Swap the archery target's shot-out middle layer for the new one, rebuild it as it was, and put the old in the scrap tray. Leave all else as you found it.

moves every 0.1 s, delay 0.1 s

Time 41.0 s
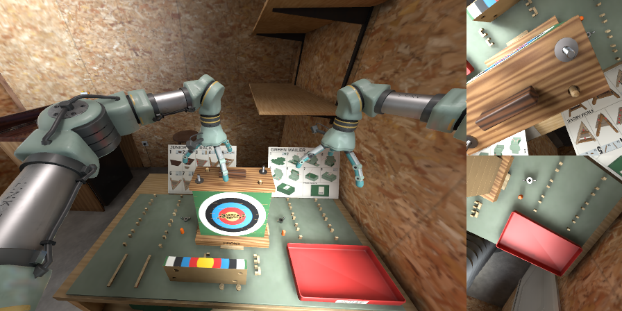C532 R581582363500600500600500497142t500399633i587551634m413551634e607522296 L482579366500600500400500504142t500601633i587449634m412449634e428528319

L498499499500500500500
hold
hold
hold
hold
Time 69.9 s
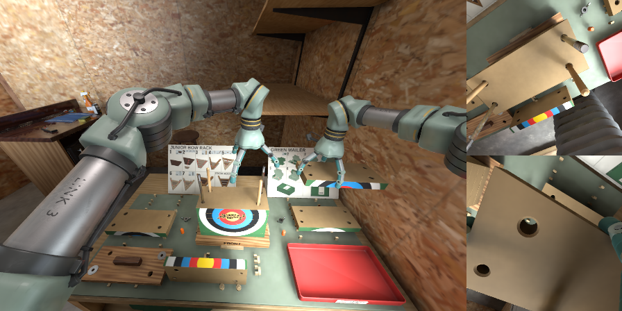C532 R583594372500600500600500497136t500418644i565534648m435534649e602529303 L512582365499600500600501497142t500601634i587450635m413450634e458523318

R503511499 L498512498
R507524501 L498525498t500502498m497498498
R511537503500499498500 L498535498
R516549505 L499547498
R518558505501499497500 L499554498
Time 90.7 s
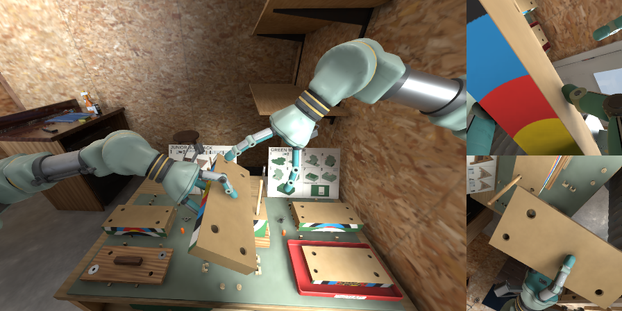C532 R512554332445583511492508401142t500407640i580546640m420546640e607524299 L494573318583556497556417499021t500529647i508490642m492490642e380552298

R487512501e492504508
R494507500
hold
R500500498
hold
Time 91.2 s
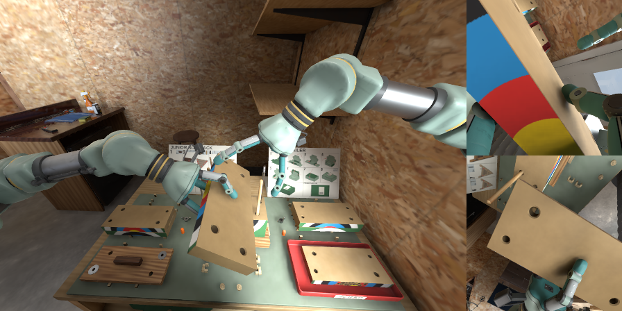C532 R508557333444582512491509401142t500407640i580546640m420546640e605525300 L494573318582557497556417498021t500529647i508490642m492490642e380552297

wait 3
R501499499
R502499499 L502499498
hold
R502499498500501500500
R501499498 L501498499
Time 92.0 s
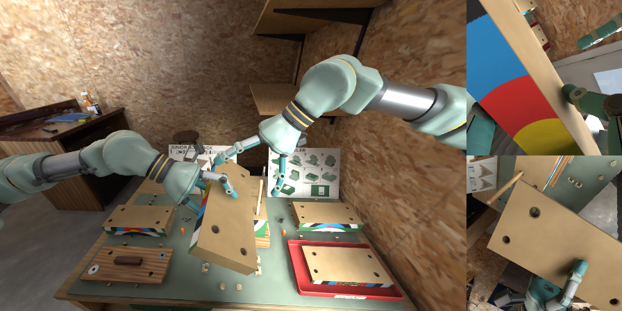C532 R508558333444582512491509401142t500407640i580546640m420546640e605525300 L495574318582557497556417498021t500529647i508490642m492490642e380552298

hold
hold
R498502499
R496506499500500501500
R491513500
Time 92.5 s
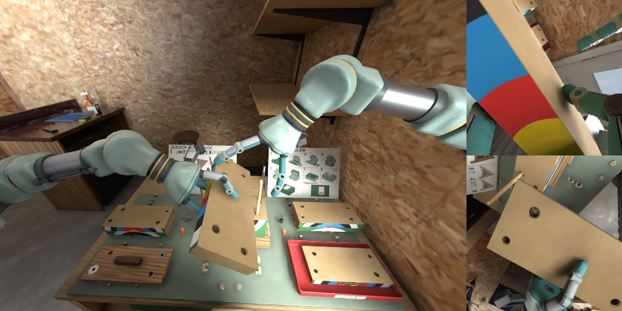C532 R508559333444582512490508401142t500407640i580546640m420546640e605525301 L495573318582557497557418498021t500529647i508490642m492490642e380552298

R487519502499500502500
R483524502
R482525503500500502500t500505503i497498503m505497503
R484523502t500513506i490494507m511493506
R487519501500500501500i489494506m511494506
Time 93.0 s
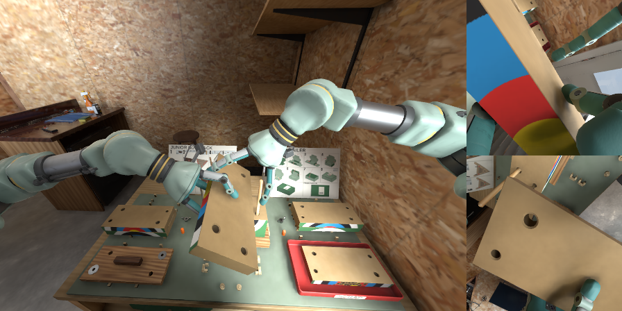C532 R502567335442581512490507401142t500410642i579546641m422545642e602530304 L495573318582557497557418498021t500529647i508490642m492490642e381552298

R490513500t500509503i488493504m509495503
R493507500t500505501i490494501m504498501
Rt500498499i489494500m502499501
R498499499t500492497i495498500m503499501
Rt500504502i487493504m519490505
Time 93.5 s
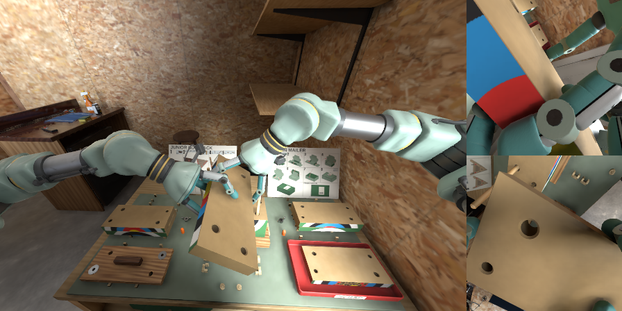C532 R498572335442581511490507401142t500417645i564536646m429540645e599533307 L495573318582557497556418499021t500529647i508489642m492489642e380552298

R499497499t500518505i471484504m535481505 Li502522494
R500498500t500529506i458477501m545475502
R500499501i457478501 Lt500474488i500516496m499515497
Ri455481500m542482501 Lt500491497i500505499m500504499
R500499500m543483501 Lt500501500i501500500m499500500
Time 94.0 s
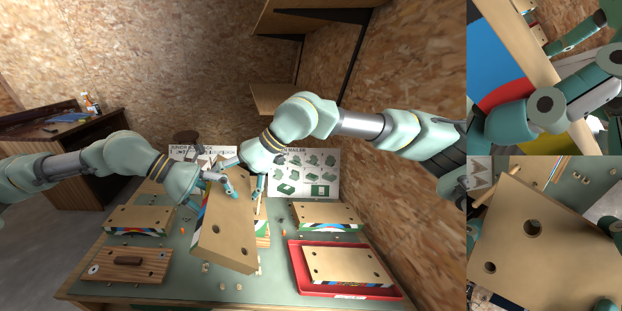C532 R498572336442581511491507401130t500425648i565532647m435532647e598533308 L495574318582557497557418499022t500529647i508489642m492489642e380552298

Ri454483500m543484501 Lt500502500i503500500m498499500
Lt500504500i504500500m497500500
Ri455484500m544484500 L501499498t500504499i505500500m496499500
Lt500511500i521492503m480493503
L501499498t500510500i527489503m473490503
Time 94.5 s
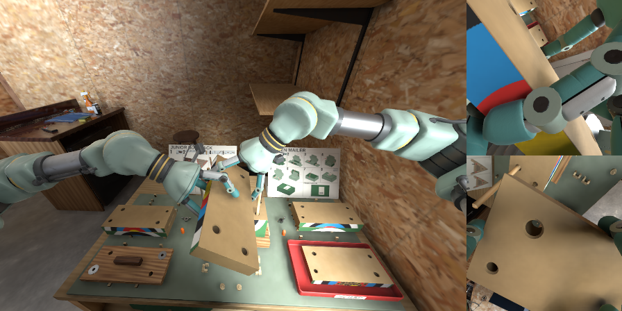C532 R498572336442581511491507401130t500426648i565532647m436534647e598533308 L495573318583556497556417498036t500536646i515485643m486485643e380552298

Rt500518503i454485500m544484500 L500498498t500505500i529489502m474492503
R501498499 L496496498i513498502m488497502
L490491499i502502501m498501501
Ri454486500m545485500 L479484499i496504501
L469478500
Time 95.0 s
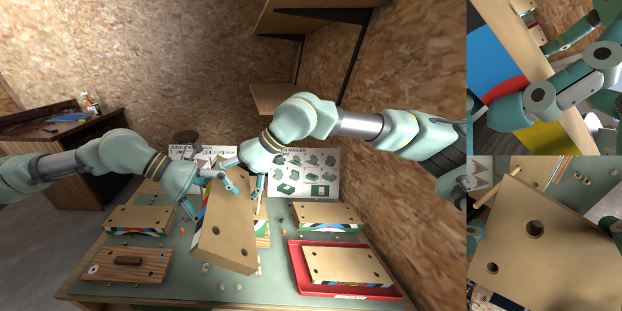C532 R497572336442581512490508401130t500427648i565533647m436534647e598533308 L491571318582557497556418498067t500541646i537479647m464479646e378551295

Rt501517503i453486500 L459471500
R500498498500499499500 L452468501500500501500t500505500i504498500m496498500
R501497499500497497500t501516503i453487500m545486500 L445469502500500503500t500513500i512493500m489494500e479490469
R502496500500495494500 L442474503501500506500t500521500i518489500m482490500e482487470
R504494502501492490500t501515503i452487500 L439483504501500511500t500525500i522487500m478487500e485487473
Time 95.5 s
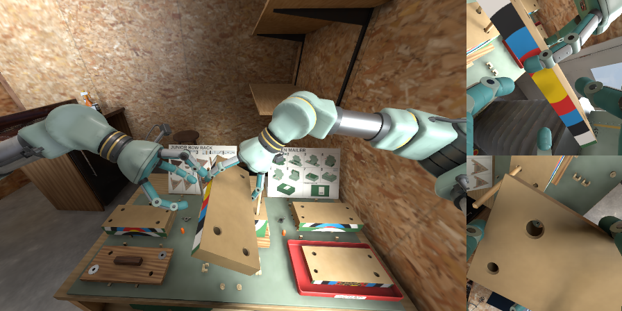C532 R498572337444582511493508401130t500427648i566533647m436534647e598532308 L472560319581558498558419498080t500549647i542476647m459476647e370549285

R504493503501489487500 L437491505501500514500t500526500i524487500m476486500
R505491503502487484500t501514503 L435496506500500517500t500523498i524487496m476486496
R504491504502485483500 L435500508500500518500t500524492i524487490m476486490
R502492506502484484500t501513503i452487500m546486500 L439505510500500520500t500524487i520488487m479488487
R499493509503483486500t501513502m546487500 L443511513501500520500t500518489m486492490
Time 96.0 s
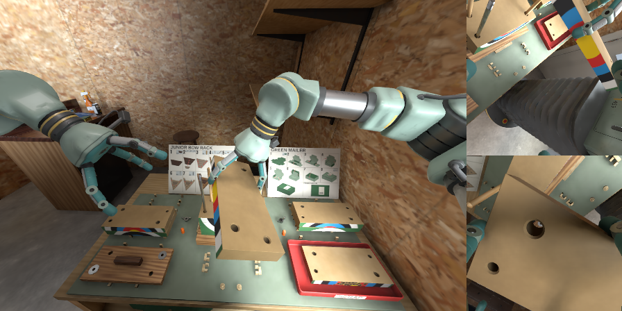C532 R500570339461592505513511401130t500427648i565533647m436535647e589524309 L443558322567574498574433498142t500588642i577456642m423456642e365545274

R495496513504482488500t501513502i451488500 L450521518501500522500
R491498516505480489500t501512502 L457530523501500522500t500502498
R488500518505479491500t501512502m547487500 L464540528501500524500
R486501518505479492500t501511502 L467545531501500524500
R486501518504479492500t501511502 L470548532501500524500
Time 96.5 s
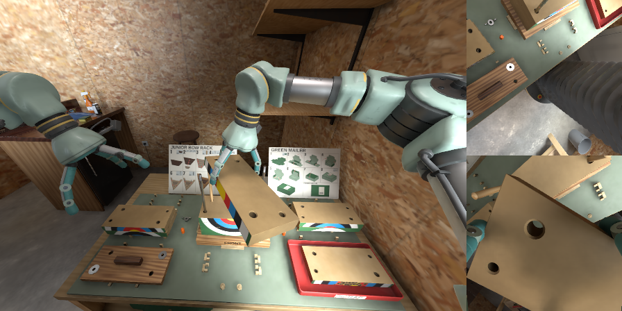C532 R496569346476597503543513411130t500427648i565534647m436535647e575517311 L422570331541591499591459497142t500601634i587450634m413450634e366542274

R486501518505479492500t501510502i450488499m547488500 L471548532501500522500
R486501518505479492500t502510502 L476550530502500520500
R486501518505478492500t502510502m548488500 L480552530502500516500
R486502517505478493500t502509502 L486555529501500512500
R488503516504478494500t502509502 L491557529501500508500
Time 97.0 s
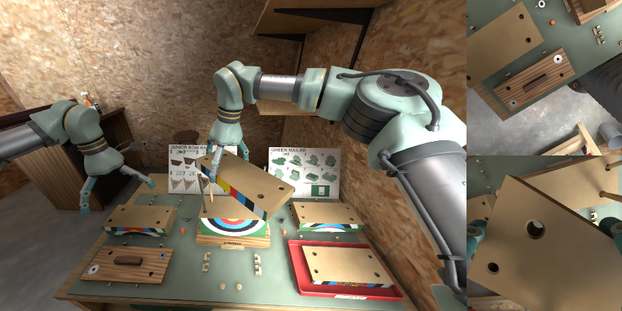C532 R489571355488599504573512433130t500427648i565534647m436535647e555516313 L408596347511599499599489497142t500601634i587450634m413450634e371545284

R489504514503478496500t502509502i450489499m548489500 L494559529501500506500e516520526
R491505513502478497500t502508502 L497560529501500505500
R492505511501477499500t502508502m549489500 L497559528501500504500
R493507510500477499500t502508501 L497558527501500503500
R493507509500476500500t502507501i449489499 L497554525501500503500
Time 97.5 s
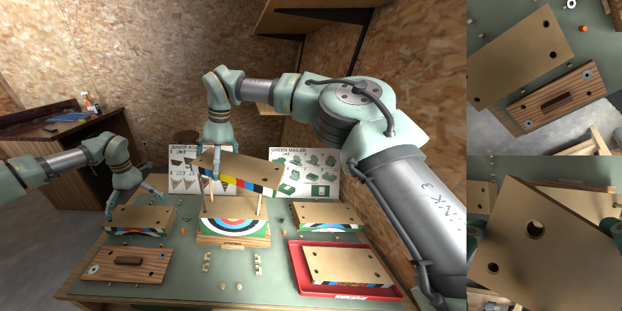C532 R485574361490599504591511459131t500427648i565534647m436535647e547519313 L406620358504600499600496497142t500601634i587450634m413450634e376553292

R492507509500477500500t502507501m549490499 L498547522501500503500
R493506508500479500500t502506502 L499534516
R494505506500482499500t502506502i449490499m550490499 L499522510501500502500
R497502504501486499500t502506502 L500510504
R498501501501490499500t502506501
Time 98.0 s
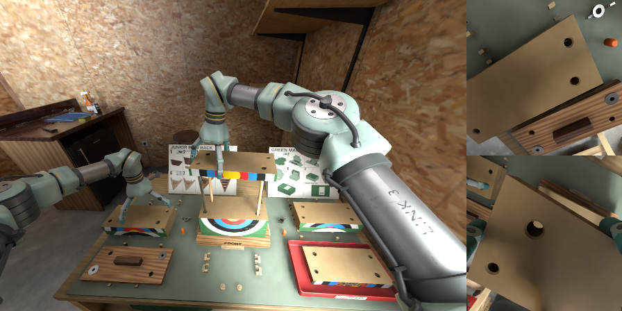C532 R481577366490599500599510492131t500426648i565534647m436535647e536524314 L404638367500600499600500497142t500601634i587450634m413450634e384563300

Rt502506501i448490499
Rt502506501
Rt502505501 L501498499
Rt502505501i448491498
Rt502505501
Rt502505501
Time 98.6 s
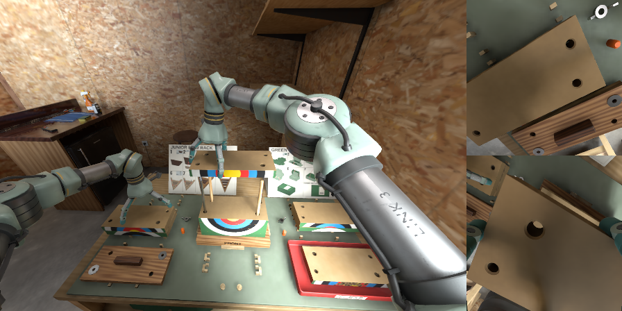C532 R480578367490599500599510496131t500427648i565535647m436535647e535525314 L404639367500600500600500497142t500601634i587450634m413450634e384563301

Rt502505501m550489499
R503499496t502505501
R504499495t503505501 L502497498
Rt503505501
R503498496t503505501 L502497498
Rt503505501
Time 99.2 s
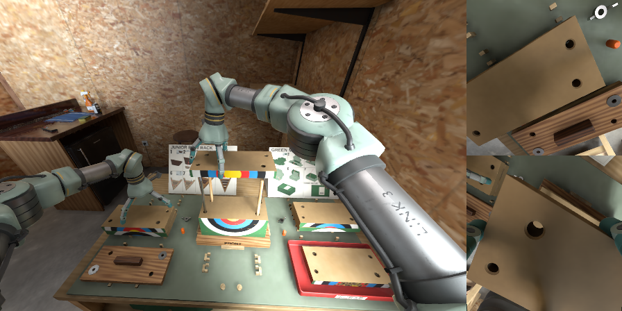C532 R481578366490599501599510496131t500427648i565535647m435535647e536525314 L404638367500600500600500497142t500601634i587450634m413450634e384563301

Rt503505501
Rt503505501 L500498498
Rt503505501 L500500498t500502498i503498498m497498498
R503500497499499500500t503505501 L500504498
R503503497t503505501 L500512498t500502498
R503509497499500500500t503505501 L500523499501499500500
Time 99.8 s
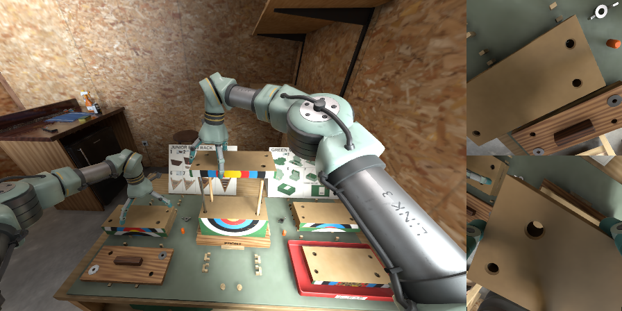C532 R481578366490599500599510497131t500427648i565535647m435535647e536525314 L404639367500600500600500497142t500603632i589448633m411448633e385564301

R503514497499500500500t503505501 L500532499
R503521497t503505501 L500538499500499500500
R503528497t503505501i447491498 L500537499500499500500t500495504i495503504m505503504
R503536498t503505501 L500530499t500489509i489506508m511506508
R502543498t503505501 L501521498t500489509i490506508m510506508
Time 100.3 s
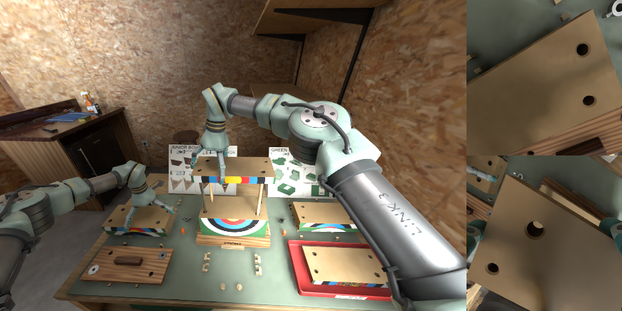C532 R481585366489599499599511497131t500427648i565535647m435535647e538529316 L404653368500600500600500498142t500602632i589449633m411448633e387571302

R502550497t503504501 L501511498t500489508i490506508m509506507
R502555497t503504501 L501506498t500495503i490506507m510506507
R502558497t503504501 Lt500502498i490506506m510506506
R501557497t503504501 Li489506504m510506504
R501554497t503504501 Lt500504497i491506501m509505502
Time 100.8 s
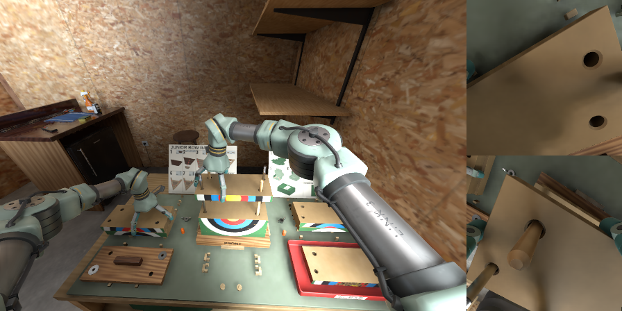C532 R481611366489599498599511497131t500427648i565535647m435535647e541545320 L403659368500600500600500498142t500592640i572458646m428458645e388575302

R502547497t503504501 Lt500499500i493504501m506503501
R502538497t503504501 Lt500491505i490506504m511506504
R502528498t502503501i464491502m533489503 Lt500481508i476513506m525514506
R502517498t500501500i492498502m508498502 Lt500472509i461522504m540522504
R501509498500500500500t500499500i501501500m499501500 Lt500473508i459522503m542522503
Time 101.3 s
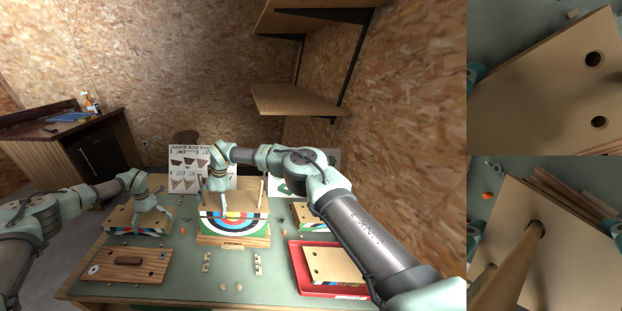C532 R481629366489599498599511497131t500426648i565535647m435534647e541555321 L404659367500600500600500498142t500590641i566464647m433463647e388575302

R501502498t500498500i502502500m499502500 Li458518502m543519502
Rt500497500i502502500m498503500 L500500498t500480505i457516501m544517501
Rt500495500i503503501m497503501 L501500498i457515501m544516501
Rt500487495i511509495m489509494 L501498498
Rt500487494i512510493m487511492 L501494498i457514502m544515502
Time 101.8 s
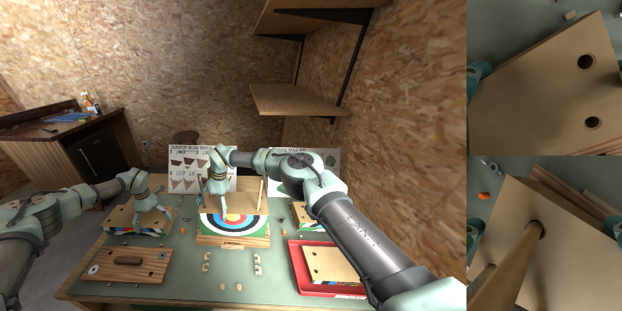C532 R481631366489599498599511497141t500422647i570537646m430537647e540557321 L404659368500600500600500498136t500583644i564467648m435467648e388575303

R501498498i509508494m490509493 L501486498
R502494498i503503498m497503498 L502474498t500482505i457513502m544514502
R502488497i499500500m501499501 L504462498i454514500m545515501
R502477497 L506450498
R502466497m502499501 L508442498t500486504i456513501m545514502
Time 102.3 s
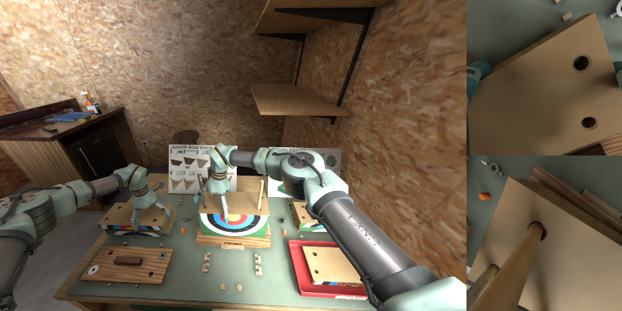C532 R481630366489599498599511497142t500409641i580546641m420547640e541556321 L404653367501600500600499498135t500580645i564466649m435466648e387571301

R502453498 L509436498
R502443498 L511434498t500487503i455512501m546513501
R501436498 L511433499
R501433498 L512432499
R501432498 L512432498t500489503m547513501
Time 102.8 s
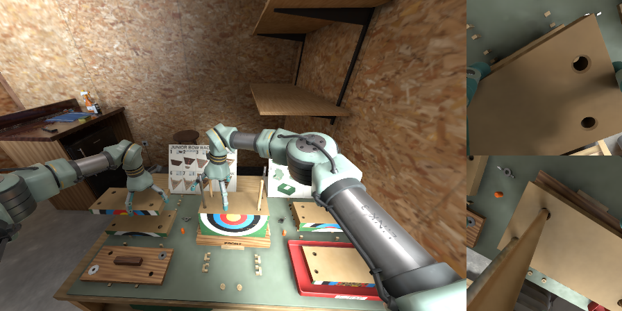C532 R481610366489599498599511497142t500409641i579546641m422546642e541543320 L408626367501600500600499498135t500580645i564466648m434465648e384557300

R502434497t500494496i505503496m494503496 L514433498i454512501m548512501
R506443497t500490493i509505493m491505493 L517436498t500490503i454511501
R513455496t500491493 L524439498t500491503
R526471497 L533444498i453511501m548512501
R541483497m498501498 L543450498500501501500t500492503m549512501
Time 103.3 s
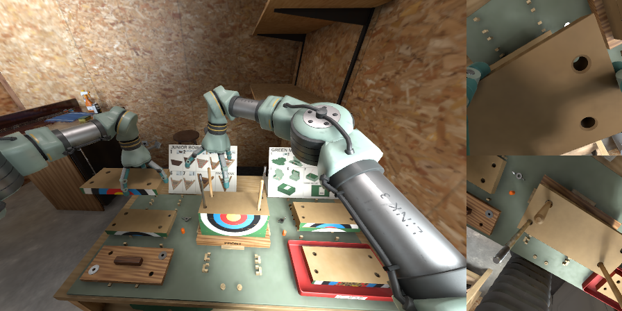C532 R483583366489599498599511497142t500400635i586550635m414550636e541526316 L416596367501600500600499498135t500580645i564465648m435465648e389538302

R555493496 L551457498t500492502i453510500
R565497495 L557464497t500493502m549511501
R569500495 L560473496500501501500i452510500
R570500494 L563481495t500494501i452509500m550511500
R568500494 L565489495m550510500
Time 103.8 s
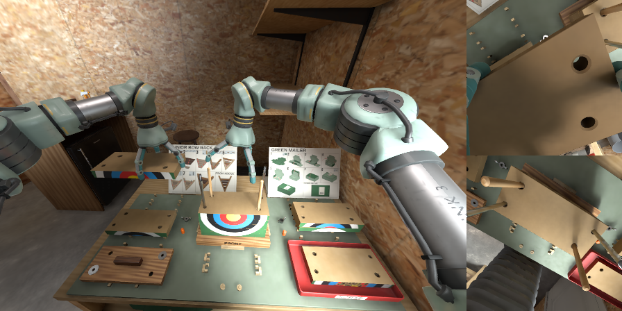C532 R505580365489599499599511497142t500399633i587551634m413551634e561523315 L435581367500600500600500497135t500580645i564465648m435465648e398530307

R568499495 L566494495t500495501i451509500
R568500495500500500500 L567497496m551510500
R569500495 L568498496t500496502i451508500e550504521
R569500495 L569499496t500497501i450508500m551509500
R569501496 L568498495
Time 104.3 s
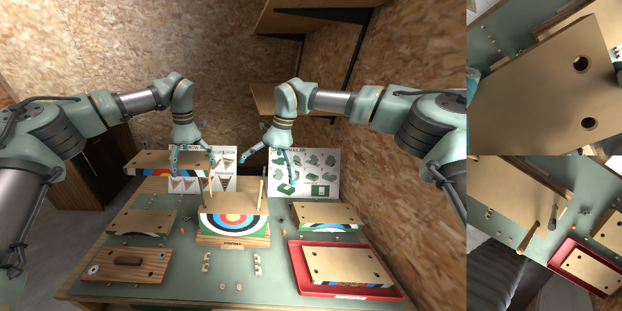C532 R534580364488599499599511497142t500399633i587551634m413551634e586522309 L464578366500600500600500497136t500580645i564465648m435465648e416528315

R568503497 L568498495
R565508499 L567498495m551510500
R561515503 L567498495
R557523508 L564498495
R554530512 L559498496t500497501
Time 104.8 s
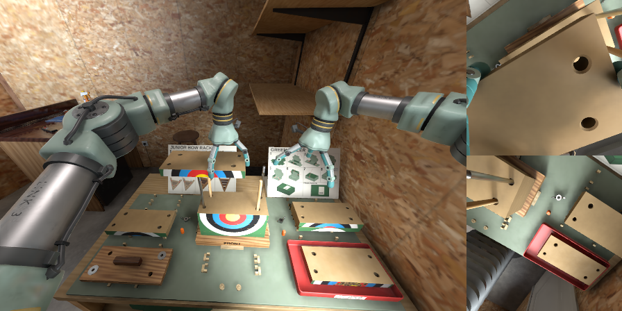C532 R563583364488599499599512497142t500399633i587551634m413551634e602525301 L494578365500600500600500497136t500581645i564465649m435465648e439529321

R550536514 L549499496
R543543513500500498500 L535498497
R535548511501500497500 L521498497
R525554508501500496500 L509498497
R519559506501500495500 L501498497
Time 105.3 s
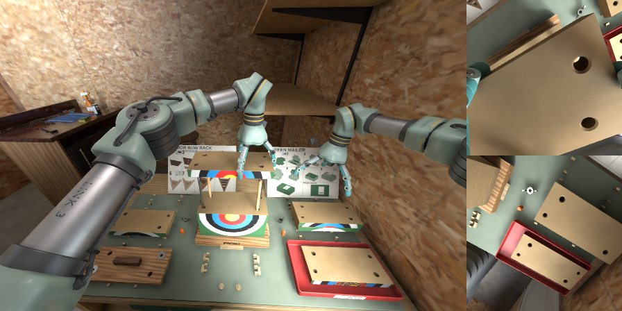C532 R586603371490599498599510497142t500399633i587551634m413551634e607539303 L515578365500600500600500497136t500581645i564465649m435465648e460529319

R515563504501500494500 Lt500498501
R513562504501500494500
R511557503501500495500
R510548503501500496500 Lm552510500
R507535501501500497500
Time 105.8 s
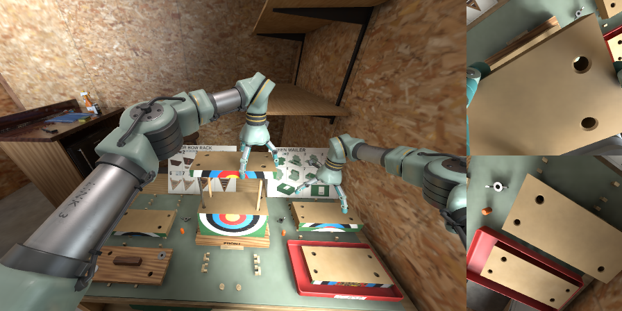C532 R594630374498600499600502497142t500399633i587551634m413551634e605554306 L516578365500600500600500497136t500581645i564466649m435465648e461529319

R504522500
hold
R499502498
Li449508500
hold
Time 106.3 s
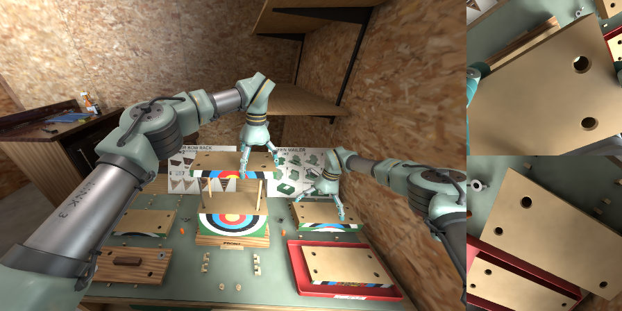C532 R596638375499600500600501497142t500399633i587551634m413551634e604558307 L515578365500600500600500497136t500581645i564466649m435465648e461529319

hold
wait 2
R497497498 L497499497
R496497499 L496499497
R496497499 L495499498
L496499498
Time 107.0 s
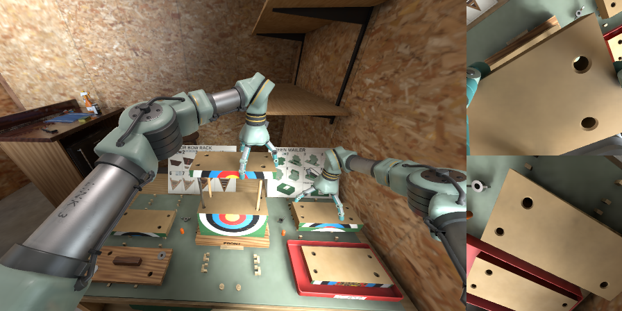C532 R595638375499600500600501497142t500399633i587551634m413551634e604558307 L515578365500600500600500497136t500581645i564466649m435465648e460529319

R498498498
hold
hold
R499503498t500498498i503501498m497501498 L498500497
R498510498 L498503497
R498522498 L498509498
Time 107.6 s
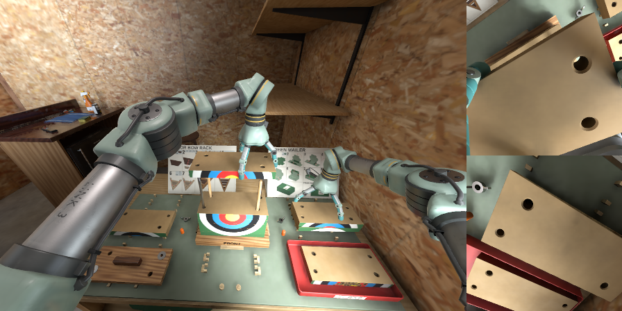C532 R595639375499600500600501497142t500398633i589551634m411551634e604558308 L515579365500600500600500497136t500581645i564466649m435465648e460529320

R498531498i501501499 L498515498501499501500
R499537498501501499500 L498523498
R499538498t500503503i496498503m504498503 L498530498
R499531497t500511509i489494508m511494508 L498538498
R499523497t500511509i489494508m511494508 L498546498e498536508
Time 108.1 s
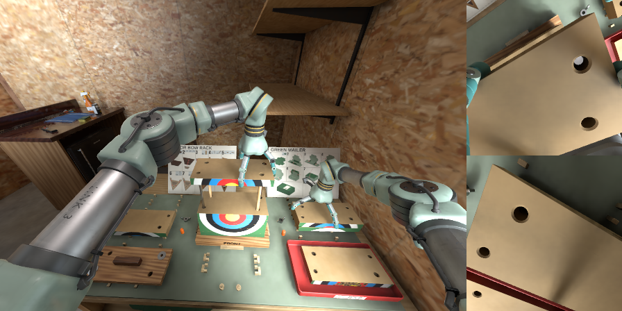C532 R595655375500600500600500496142t500401635i586550636m414550635e600569309 L515590365499600501600501497136t500581645i564466649m435465648e457536322

R499513498t500512508i491495507m509495507 L498552498
R498506498t500508505i490494507m510494507 L498556498
Rt500498498i491495506m510495506 L498555498
R499499497500500500500i490494505m510494505 L499551498
Ri491495502m509495502 L499540497
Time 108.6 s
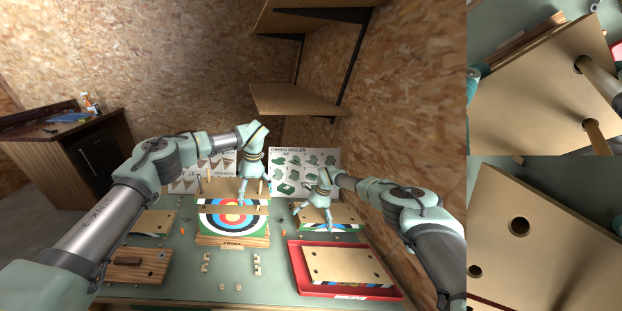C532 R595659375500600500600500496142t500407640i571541646m429541646e599572309 L515615365499600501600501497136t500581645i565466648m435465648e456553325

Rt500498499i490494501m510494501 L499530497500500500500t500498501i460511503m540512503
Rt500507504i491495504m509495504 L498519498t500499501i488503503m513503503
Rt500517508i479488506m521488506 L498511498t500501500i500499500m499499500
Rt500527509i464480505m537480505 Lt500501500i501498500m498498500
Rt500527508i458478503m543477503 Lt500503500i502497500m498497500
